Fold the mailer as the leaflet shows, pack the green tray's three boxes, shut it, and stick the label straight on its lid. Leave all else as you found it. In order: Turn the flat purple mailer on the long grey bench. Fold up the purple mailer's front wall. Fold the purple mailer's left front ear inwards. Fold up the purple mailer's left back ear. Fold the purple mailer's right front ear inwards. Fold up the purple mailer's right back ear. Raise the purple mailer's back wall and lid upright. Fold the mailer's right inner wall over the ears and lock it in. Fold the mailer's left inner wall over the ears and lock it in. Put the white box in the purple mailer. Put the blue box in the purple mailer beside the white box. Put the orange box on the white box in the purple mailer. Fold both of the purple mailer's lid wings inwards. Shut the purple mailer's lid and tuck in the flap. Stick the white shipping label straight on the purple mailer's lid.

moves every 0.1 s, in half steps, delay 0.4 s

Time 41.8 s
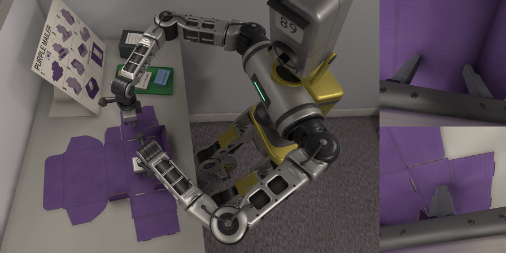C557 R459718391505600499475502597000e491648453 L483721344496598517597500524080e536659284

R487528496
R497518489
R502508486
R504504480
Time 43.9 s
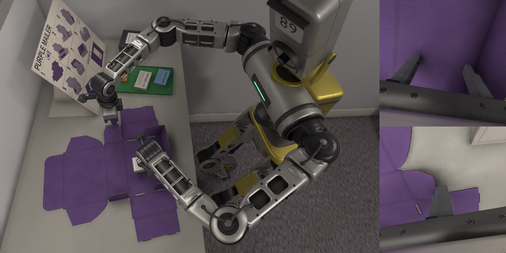C557 R444714390499600501476499597000e489648444 L483721344496598517597500525080e536659284

R517508428
R514520435
R511536441
R508544457
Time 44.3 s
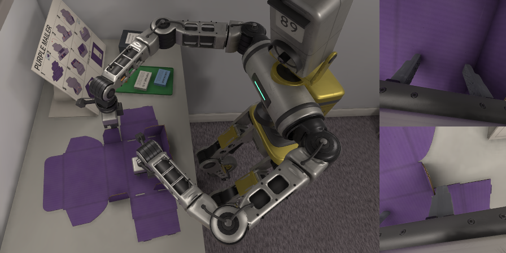C557 R447709379500600500475500597000e488645438 L483721344496598517597500525080e536659284

R504542472
R499526487
hold
hold
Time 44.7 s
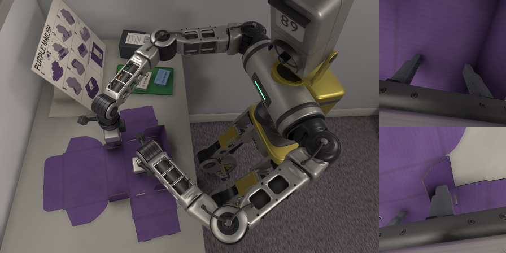C557 R450714366500600500475500597000e489647426 L483721344496598517597500525080e536659284

hold
hold
hold
hold
hold
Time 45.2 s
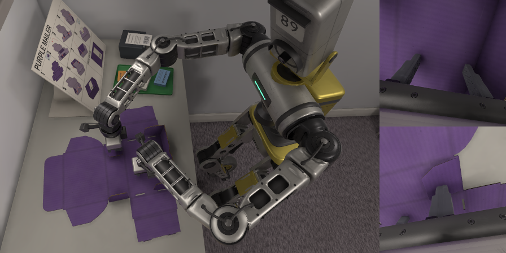C557 R451718363500600500475500597000e490650422 L483721344496598517597500525080e536659284

R498504499
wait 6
R498486499
R498466499
R496448499
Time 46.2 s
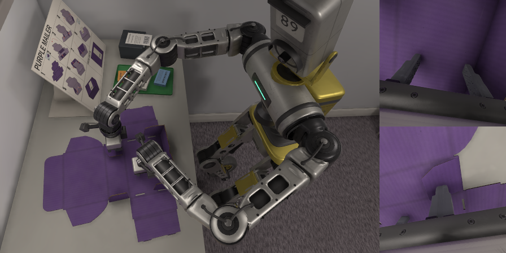C557 R451718363500600500476500597000e490650422 L483721344496598517597500525080e536659284

R496444501500500500512e497464510
R487448511498500506500
R474458524497500512521
R460478536496498515500
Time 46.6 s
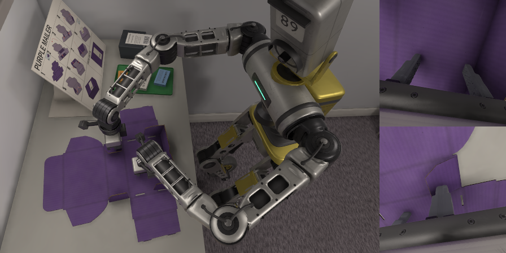C557 R451713363500600500476500597000e490649423 L483721344496598517597500525080e536659284

R455502541494498519500
R466528530498500514500
R483546514498500506497
R493552502499500502500
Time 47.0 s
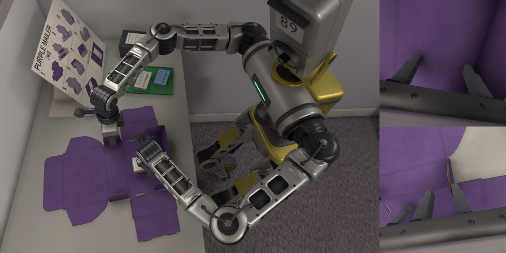C557 R447702367493600498475500597033e489642428 L483721344496598517597500525080e536659284

R496544501499500502497
R497528497
R499510496500500500497
R499504496
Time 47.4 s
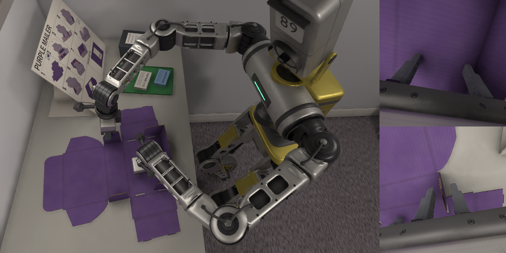C557 R442708372485599496475500597030e488644434 L483721344496598517597500525080e536659284

R499502496501500498497
hold
R496502499500500500497
hold
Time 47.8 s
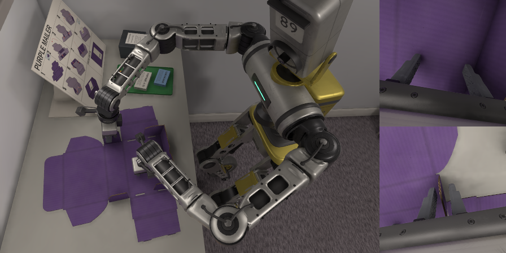C557 R442713372484599496475500597024e488647434 L483721344496598517597500525080e536659284

R498504499500500500497
R498504499
R498504499501500498497
hold
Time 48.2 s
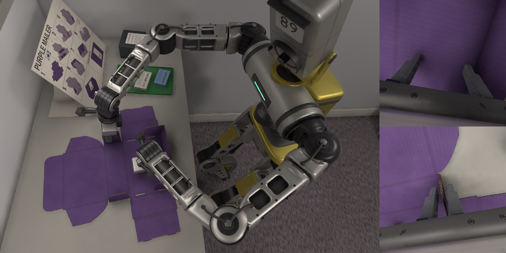C557 R442713372484599496475500597018e488647433 L483721344496598517597500525080e536659284

R498502499500500500497
hold
R496502499500500500497
hold
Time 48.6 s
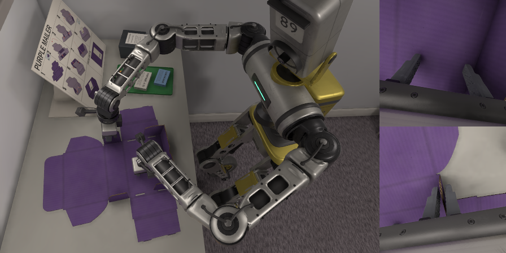C557 R442713372485599496475500597012e488647434 L483721344496598517597500525080e536659284

hold
R513494506e499488516
R528484510e499478527
R547482511
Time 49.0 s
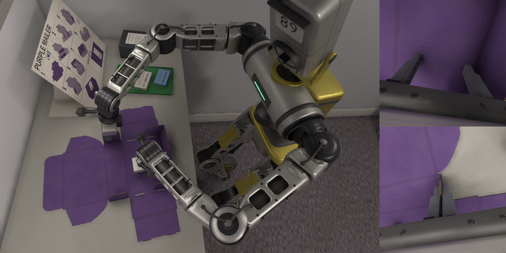C557 R442713371485599496475500597002e488647434 L483721344495598517597500525080e536659284

R553484511
R559494511
R562506510
R564520510
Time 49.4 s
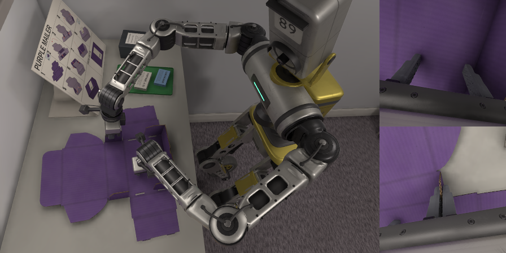C557 R446711373483599496476500597003e488645437 L483721344496598517597500524080e536660284

R560532509
R554546509
R546556507e501516504
R530560503
